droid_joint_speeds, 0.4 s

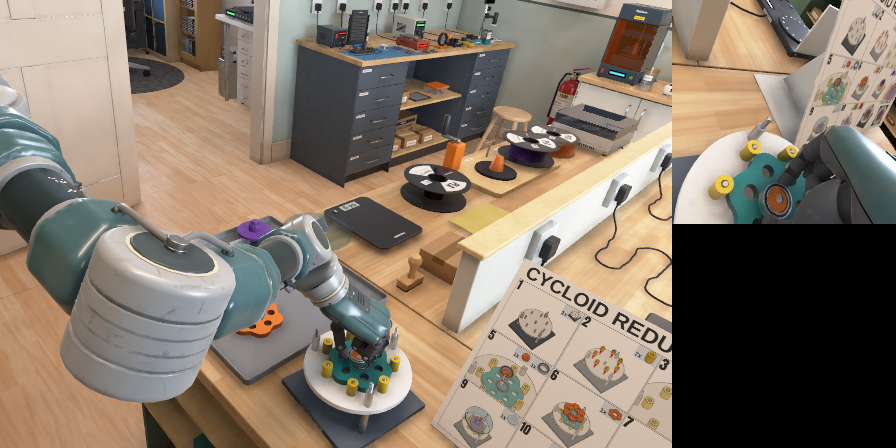R joints 94 91 -119 118 -144 65 -83, 425 -449 98, 3 1 -100, 64 -77 2, 16, tips 15 26 124, 15 68 125, 6 45 63, -10 43 56, -22 42 51. Torso joints 774. Base. Camera -46 -775 659, 65 56 -51, 70 -70 12

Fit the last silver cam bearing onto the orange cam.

[0.00, 0.00, 0.00, 0.00, 0.00, 0.00, 0.00, 0.79, -0.001, -0.018, 0.003, -0.004, 0.018, 0.003, 0.000, 0.000, 0.000, 0.001, -0.003, 0.000, 0.000, 0.000, 0.000, 0.000, 0.000, 0.000, 0.000]
